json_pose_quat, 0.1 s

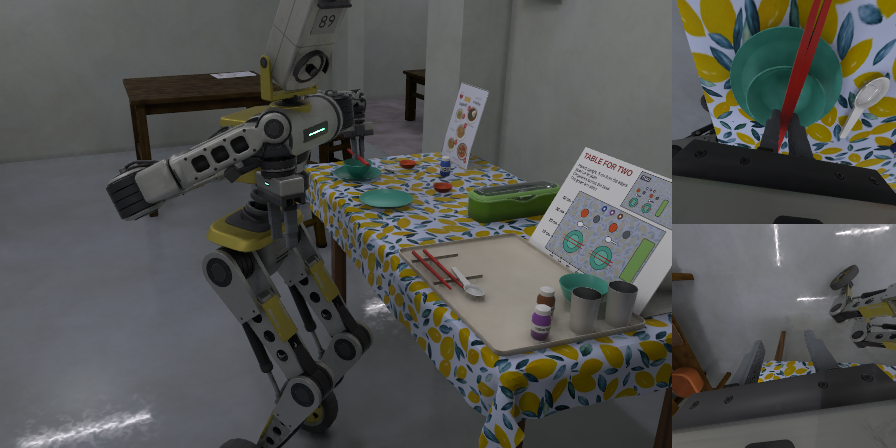R 270 -400 247, 8 -5 -100, -84 53 -9, 56. L -108 681 78, 17 -17 -97, 70 71 0, 13. Base. Camera 879 -1318 714, -44 82 -37, 88 47 -1
{"right": {"position": [0.270, -0.400, 0.247], "rotation": [0.024, -0.485, 0.873, -0.041], "gripper": 0.056}, "left": {"position": [-0.108, 0.681, 0.078], "rotation": [0.113, 0.377, 0.918, -0.046], "gripper": 0.013}, "base": [0.000, 0.000, 0.000]}

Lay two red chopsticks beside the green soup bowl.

{"left": {"position": [-0.109, 0.681, 0.066], "rotation": [0.112, 0.379, 0.918, -0.045], "gripper": 0.000}}
